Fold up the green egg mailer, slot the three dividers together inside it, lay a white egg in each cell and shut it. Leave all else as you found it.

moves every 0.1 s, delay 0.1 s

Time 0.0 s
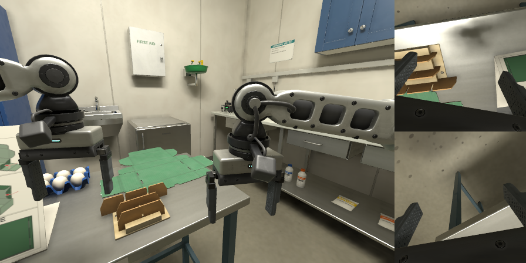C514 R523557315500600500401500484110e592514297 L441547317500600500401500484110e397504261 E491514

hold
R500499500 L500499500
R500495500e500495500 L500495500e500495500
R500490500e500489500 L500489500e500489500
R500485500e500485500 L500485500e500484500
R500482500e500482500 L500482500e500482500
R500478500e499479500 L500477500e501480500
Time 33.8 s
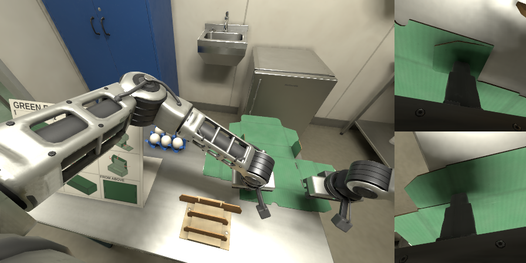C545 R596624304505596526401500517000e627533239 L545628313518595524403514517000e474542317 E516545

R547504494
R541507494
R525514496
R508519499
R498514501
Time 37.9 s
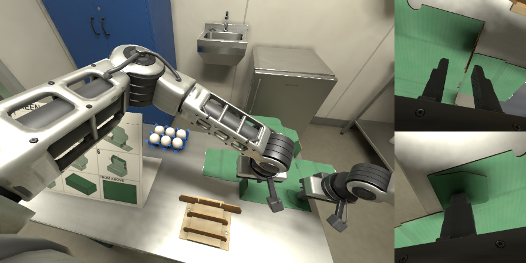C545 R585625305493596527402488517000e626535240 L543610311509595529402505517032e475529317 E516545

R504462505499500494500 L496496496506500500500
R506466512499500494500e499484506 L496498497507500500500
R508477526e496488516 L496499496506500500500
R511488539499500499500e490493526 L495499496506499499500
R512494546498500500500 L495499496507499499500e507494497
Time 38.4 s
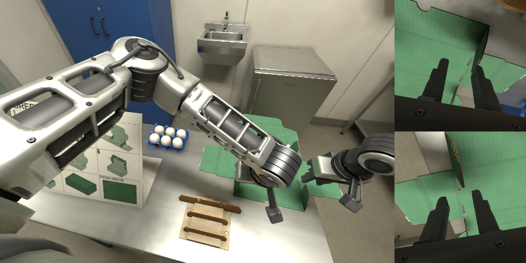C545 R589609314501597526401496517032e624528246 L541608310509591540401503517032e477527316 E516545

R513496549497500500500 L496499496507500500500
R514498548496500499500 L496499495507500500500
R514500547496500499500 L496500495507500499500
R513501544495500500500 L496499496506500500500
R513502540495500500500 L496499497506500500500
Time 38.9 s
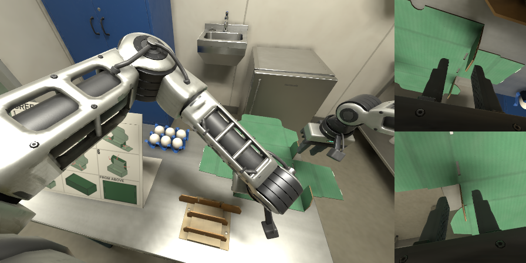C545 R596607340501598519401498517032e612531266 L538607307510585552401502517032e481526314 E516545

R512503535495500499500 L496500497505500500500
R510503529495500499500 L497500497504500500500
R506502519497500499500 L498500498
L499500499501500500500
hold
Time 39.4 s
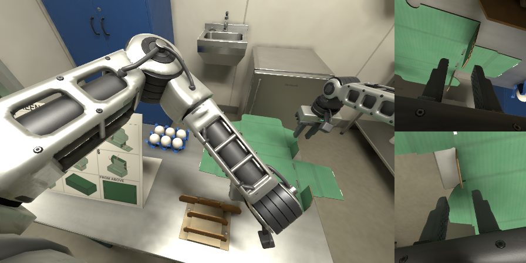C545 R600608355501599511401499516032e596536279 L537607306510581558401501517032e483526313 E516545

R502500500
hold
hold
hold
hold
R500499499 L500500499
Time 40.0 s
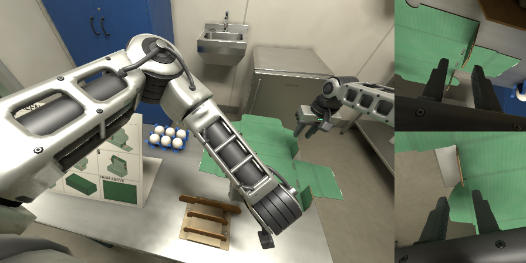C545 R601608355502599511401500517032e596537279 L537607306510581558401500517032e483526313 E516545

L499500499
hold
hold
hold
R499508499499501500500 L498507504500501500500
R498515499499502500500 L496515508500502500500
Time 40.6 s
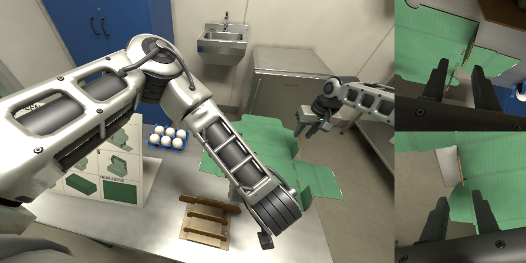C545 R601608355502599511401500517032e596537279 L536607306511581558401501517032e483526314 E516545

R498517499500502500500 L495518509500502500500
R498517499500503500500 L495517509500502500500
R498517499500503500500 L495516508500503500500e497505501
R497516499500502500500 L495515508
R499510500 L497510506500501500500
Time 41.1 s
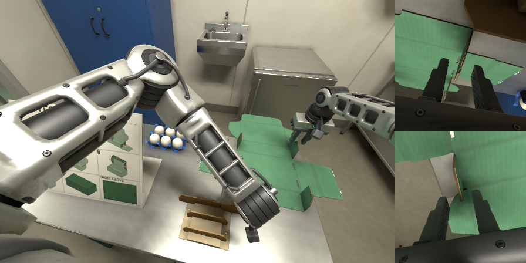C545 R600617354502600510402500521032e593542280 L534616310513581558402500521032e481530315 E516545

R500504500
R500501500 L500501501
R500500500500500500497 L500500500500500500497
hold
R500500500500500500497
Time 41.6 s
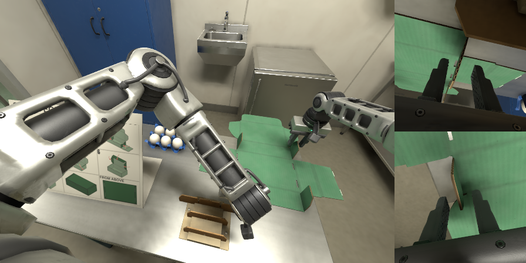C545 R599620354502599510402500522029e592543280 L533619312513581557402500522032e480531315 E516545

L500500500500500500497
R500500500500500500497
L500500500500500500497
R500500500500500500497
L500500500500500500497
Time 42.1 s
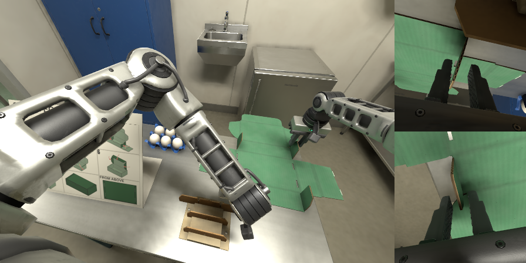C545 R599620354502599510402500522020e592543280 L533619311513581557402500522023e480531315 E516545

R500500500500500500497
L500500500500500500497
R500500500500500500497
L500500500500500500497
R500500500500500500497
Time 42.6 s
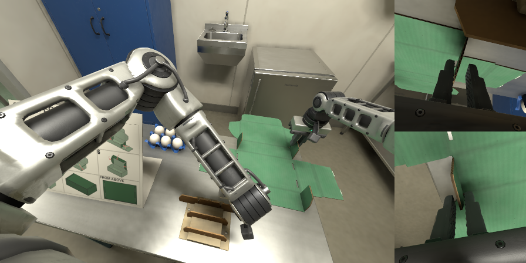C545 R599620354502599510402500522014e592543280 L533619311513581557402500522014e480531315 E516545

L500500500500500500497
R500500500500500500497
L500500500500500500497
R500500500500500500497
L500500500500500500497
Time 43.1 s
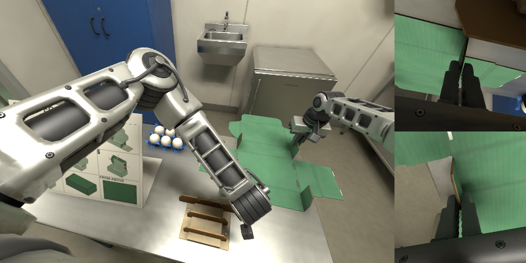C545 R599620354502599510402500522002e592543280 L533619311513581557402500522006e480531315 E516545

hold
hold
hold
R500499499503500499507 L500499502497500501500
R500497498506500498500e522489489 L501498503492500502500
R500496496509500498500 L501497505488500502500
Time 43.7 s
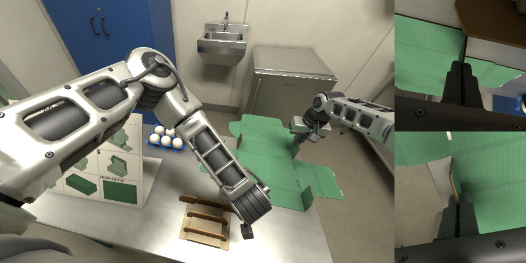C545 R599619354504599513402501522002e597541278 L533618312512583555403500522002e478530316 E516545

R500496495512500498500 L501497507485500503500
R499495494513500498500 L502497508484500504507
R498495494513500497500 L502497508484499504500
R497496494513499497500 L502498508484499503500
R497496494513499498500e516491483 L502498508484499503500e493501503
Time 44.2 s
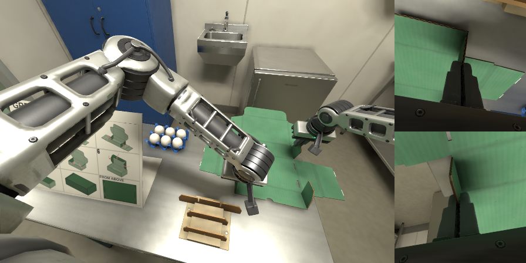C545 R599616351510593536403501523003e610535267 L534616315506596528403500523002e470528319 E516545

R497496493513499498500e514492484 L502499509484499503500e496503502
R497497493513499498500 L502500509484499503500
R497498493512499498500 L502500510485499503500
R496498493512499498500 L503501510485500504500
R496498494510499499500 L503502510485500503500
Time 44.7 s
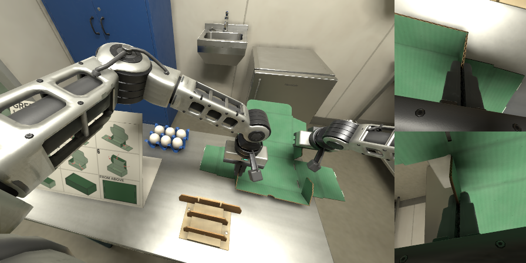C545 R599614348515580558403501523003e617535259 L535614320499600497403500523002e469532319 E516545

R497500495507499500500 L503503510487499502500
R497500497 L503504512493499502500
R497501499501499500500 L504506513498499501500
R497501500 L504508514
L503509514502499499507
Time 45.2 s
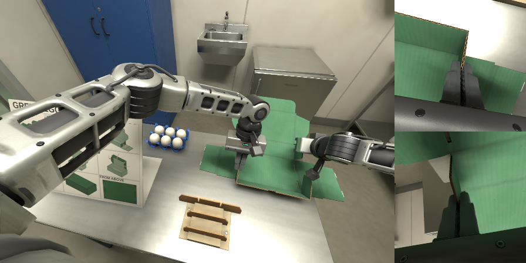C545 R598614347516574565403500524003e619537256 L536615325495597478403500523003e474538317 E516545

L503510513
L503511512504499500500
L503512511506499499500
L503513511507499499500
L503513510507499499500
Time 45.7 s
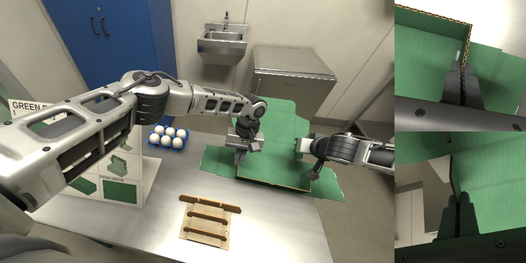C545 R598614346516574565403500524003e619537256 L537618331497598483403501523003e476541316 E516545

L503513509507499498500
L503514508506499498500
L502514507504499499500
L502510504
hold
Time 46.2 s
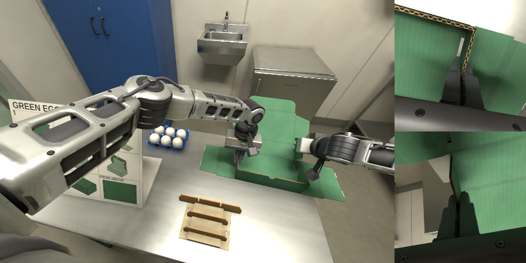C545 R598614346516574565403500523003e619537256 L538623335498600490402501522003e477543315 E516545

hold
R498502495502499500500 L501506501501501500500
R497501489505500499500 L502506501
R496502487506500499500 L502505501501501500500
R495503487506499499500 L502505502501501500500
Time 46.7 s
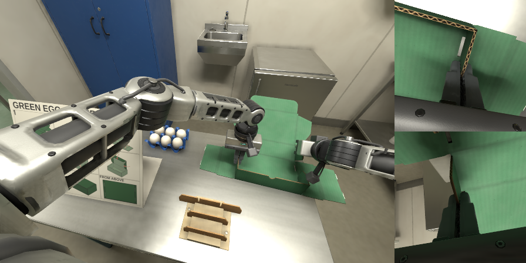C545 R599614344519570569403501525003e621540251 L539623336499600491403501524003e477543315 E516545

R493504487506498499500
R492505487505498500500 L502505501
R492507487504498500507e502508491
R491509487504497499500e502506492
R492512488503497499500
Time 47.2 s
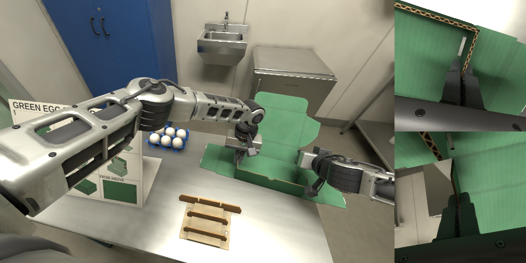C545 R598614338521561576404500527004e623544246 L539623336498600491403501525003e478543315 E516545

R492515488
R493517489498497501507
R493518491498497501500
R495519493
R495520495
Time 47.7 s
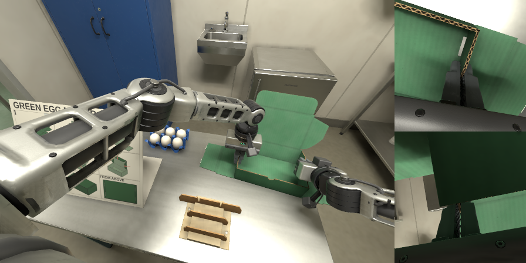C545 R596618332522555580403500526004e623548242 L539623336498600491403501525003e478543315 E516545

R496519497498498500500
R496516498
R497512499499499500500
R498510500499499500507
hold
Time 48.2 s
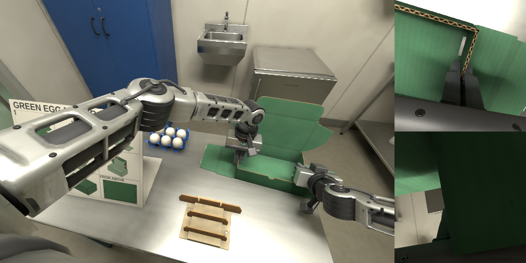C545 R595622331521556580403500525003e623550242 L539623336499600491403501525003e478543315 E516545

hold
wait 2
R498510500499499500490 L501504500501499500490
L501504500501499500517
hold
hold
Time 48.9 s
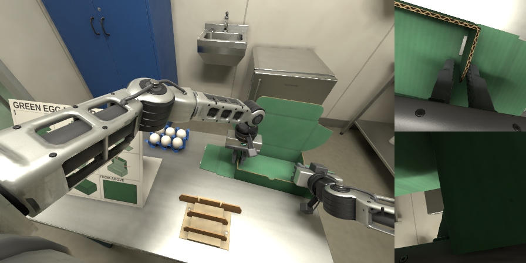C545 R595621331520556580403500525002e623550242 L539624336499600492403501525020e478543315 E516545

hold
L500500501
L500493500501501500500e498490503
L500484499503502500500
L499473498505502499500
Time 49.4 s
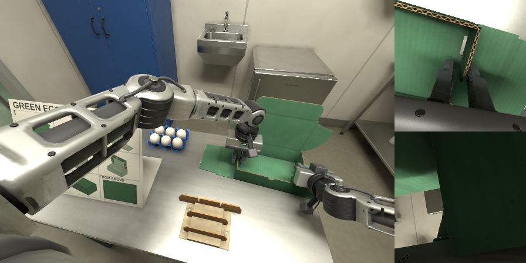C545 R595621331521556580403500525002e623550242 L539622336499600493403501525020e478542315 E516545

L496467498507502498500
L485473506509502497500
Re498505501 L472485513510502497500e466476510
L462495519512501497500
L458501521512500496500
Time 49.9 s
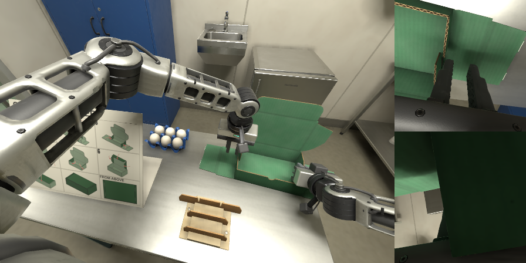C545 R595621331520556580403500525002e623550242 L528609340504599513404500529020e460526321 E516545

L459507520512500496500
L463511518512500497480e467497501
L467515516511500497500e472499499
L471518513510500497500
L479517508507500498500
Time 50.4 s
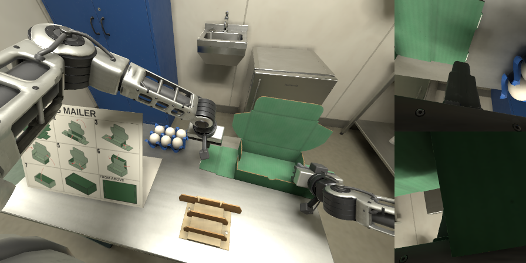C545 R595621331520556580403500525002e623549242 L509613348511594533404501529000e444523322 E516545

L487513505505500499500e486511499
L493507503
L498503501501499500500
hold
hold
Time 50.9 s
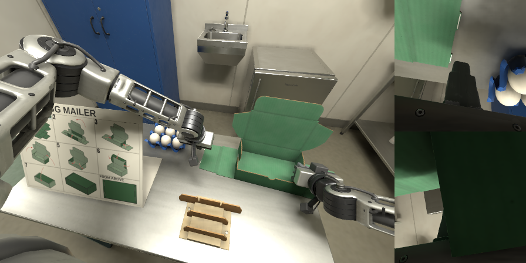C545 R595621331520556580403500525002e623550242 L504618350512591539404500528000e438528322 E516545

hold
hold
L500501502
L501501503
hold
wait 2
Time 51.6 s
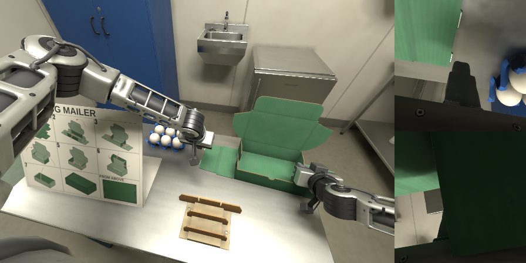C545 R595621331520556580403500525002e623550242 L504618350512591539404500528000e438528322 E516545

R500509499500500503500 L499504501502500500500
R501508499501500505500 L499508501504500500500
R501507499501500506500 L500513500506499500500
R501507499501500506500 L501516499507499500500
L503516499505500501500
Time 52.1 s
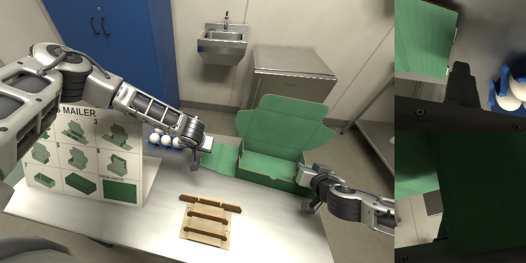C545 R595621331516555582403492524002e624550239 L504623350512588547404498528000e439533321 E516545

R500507500500500502500 L505512499
L508501498500500500500
R499507500499500500500 L511490498498499500500
R499507500499500498500e497501506 L515483497496500499500
R498508500498499496500 L521480494494501499500
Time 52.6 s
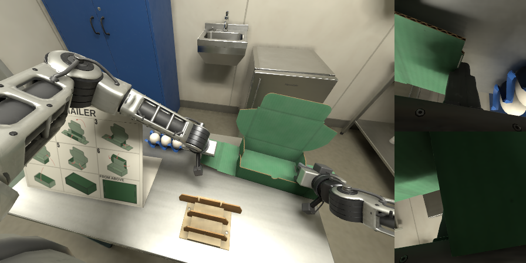C545 R596621331517555582403492525002e624550239 L507623349510588547404497526000e442534322 E516545

R497509500498499496500 L524480493494501499500
R498510500498499496500 L524481494495500499500e514488501
L525483494496500499500e517490501
L527486494e520494500
L528488494e523495499
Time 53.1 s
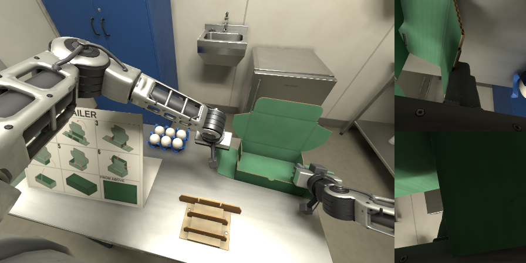C545 R595622331521556580403500525002e623550243 L518614346512591540404500527000e448529322 E516545

L529488493
L528489493500500500500
L527490494500500500540
L524491495500500500540
L520492497501500499540
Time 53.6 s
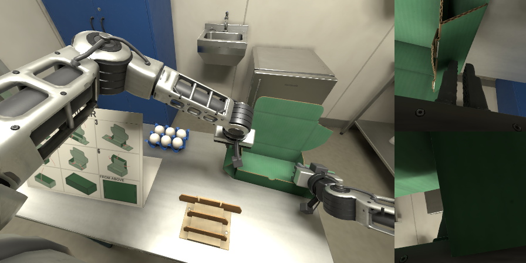C545 R595621331521556580403500525002e623550242 L534606341511591539404500527039e462526321 E516545

L514495499503500499540
L509498501505500498533
L507501502506500498500
L505503503507500498500
L504505504507500498500
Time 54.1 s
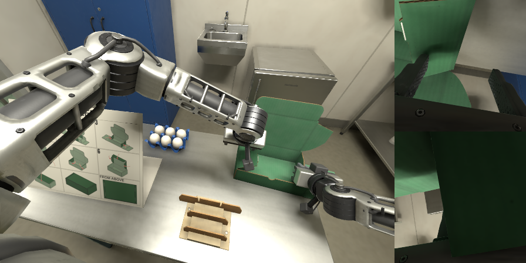C545 R595621331521556580403500525002e623550242 L539605341514587548404501527082e466526320 E516545

L504507505507500498500e509502498
L504510505508500498500
L504513507508500498500
L503518507506500499500
L502521508505499500500
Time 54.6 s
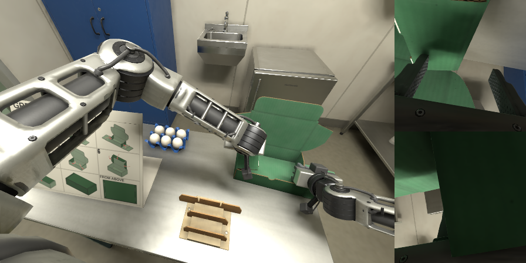C545 R595622331521556580403500525002e623550242 L541611344518579559404501528082e470530319 E516545

L501522507
L501522506502500501460
L500524505501500501460
L500523503500500501460e507513496
L499519503500499501484
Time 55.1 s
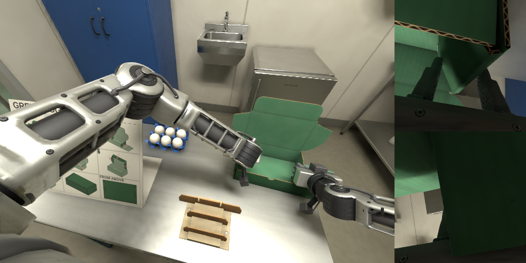C545 R595622331520556580403500524002e623550242 L542622346517576562404500528037e473539317 E516545

L499516502500500501500
L499511501
hold
L498505501500499501484
hold
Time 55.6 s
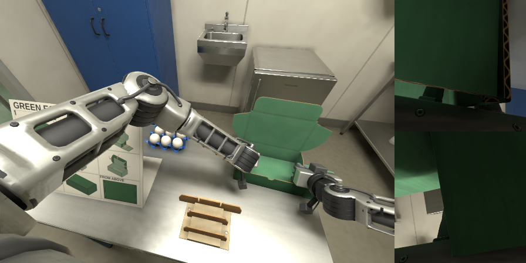C545 R594622331520556581403500524002e623550243 L542625346518576562404500528018e474542317 E516545

L496505503
hold
L497505503500499502491
hold
hold
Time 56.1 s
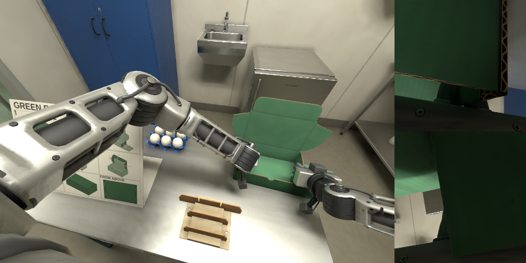C545 R595622331520556581403500524002e623550243 L542625346517577562404500527009e474541317 E516545

hold
hold
L500505502501500501497
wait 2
L500509502
L500512502
L500515502500500500500
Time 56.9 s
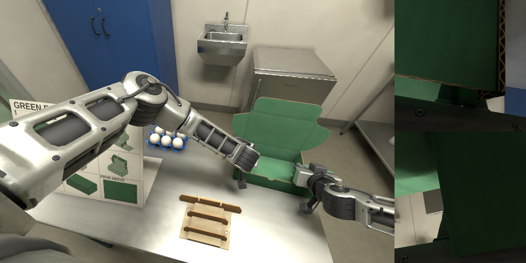C545 R595622332520556581403500524002e623550243 L542625347517576562404499527009e474542317 E516545

L500518503
hold
L500517503500500501505
hold
hold
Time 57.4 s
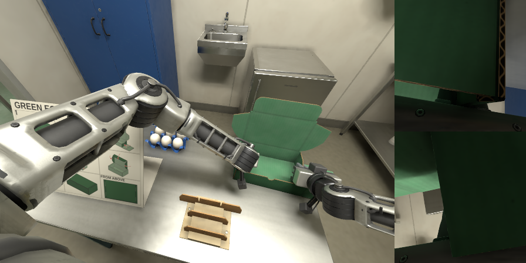C545 R595622332520556581403500524002e623550243 L542626347517576563404499528010e474542317 E516545

hold
hold
hold
R501503502 L500516502
hold
R501503502500500500500
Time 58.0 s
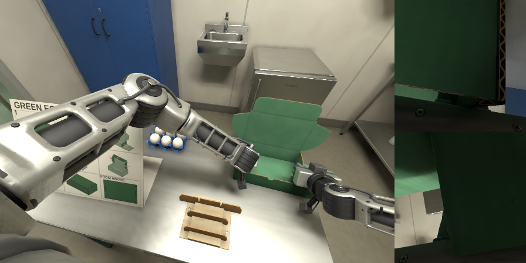C545 R595622332520556580403500524002e623550243 L542626347517576563404499528009e474542317 E516545

hold
R501502502
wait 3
R501502502500500500518 L500515502500500500490
R501501501 L500514502
R500499498498501500500 L500513502
R499494494497501501500 L500512502
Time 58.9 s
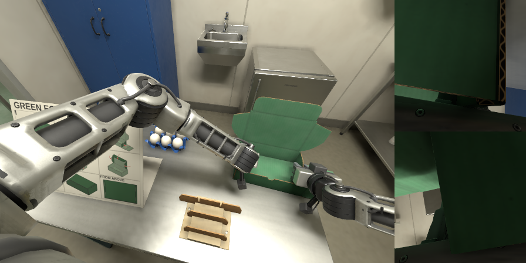C545 R595621331520556580403500524020e623550243 L542626347517576563404499528009e474542317 E516545

R498482491496501501500 L500511502
R499473489494502501500
R504474489492502502500 L500509502
R512480489490501503500
R525490489486500504500e508475484 L501508501
